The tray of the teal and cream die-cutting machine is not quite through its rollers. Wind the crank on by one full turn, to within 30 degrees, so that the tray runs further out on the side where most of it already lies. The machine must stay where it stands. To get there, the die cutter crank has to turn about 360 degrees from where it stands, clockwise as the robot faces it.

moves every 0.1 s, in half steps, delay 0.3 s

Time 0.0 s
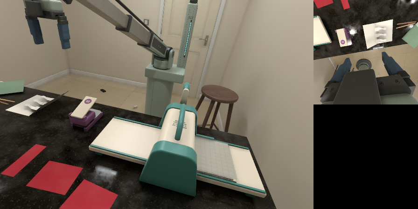C530 R413533388500600500403500523094e424485409

hold
R511500502497500500500
R528502502494500502500
R552504505488500504500
R573506507483500504500
R590506513479500505500
R602510513475500506500
R608512517475500506500
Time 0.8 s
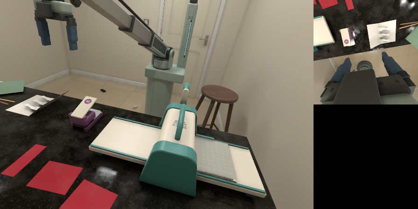C530 R421534389498600494403500523094e430486412

R608514517475500506500
R609514519475500506500
R607514520473500504500
R607514520473500504500
R607516520475500506500
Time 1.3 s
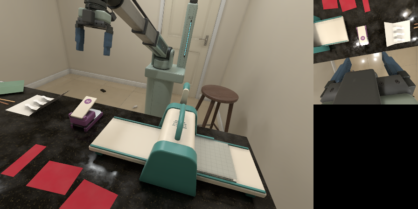C530 R448537392493596473403499523094e457491428

R604516519475500506500
R608518522473500507500
R607518520473500504500
R610518518473500504500
R606518516475500506500
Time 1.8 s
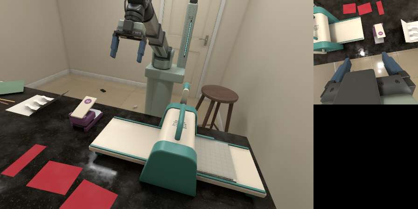C530 R476541397488586451403499523094e485501446

R609518516473500507500
R607518513475500506500
R612520509475500506500
R610522500476500505500
R607520493478500503500
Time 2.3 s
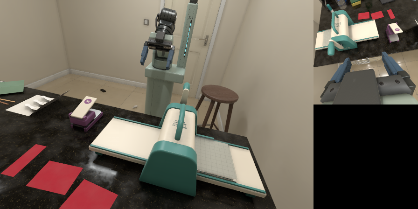C530 R504546402483572432403499524094e512513462

R600520486482500503500
R580516478
R558514474
R537508476
R517504486
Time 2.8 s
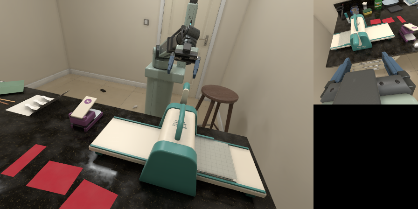C530 R531551400480557420403500524094e537525469

R507502493
hold
hold
R499500498500498500483
R494504485
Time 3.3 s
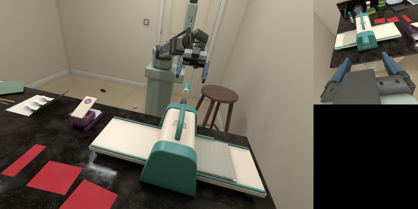C530 R538552396480557420403500524094e545527465

R488508469500500500467
R483510455500500500500
R480508448500498500460
R478508442
R482506444500498500500
R484506450
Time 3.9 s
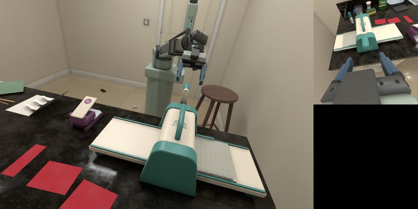C530 R536554390481557420403500524076e543528460

R487504458
R493502469
R495500479
R498500490
hold
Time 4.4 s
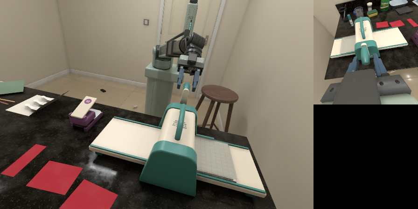C530 R531555377482557420403500522045e539529447

R500500500500500500460
R500498500500500500460
R500498500500500500460
hold
R500500500500500500460
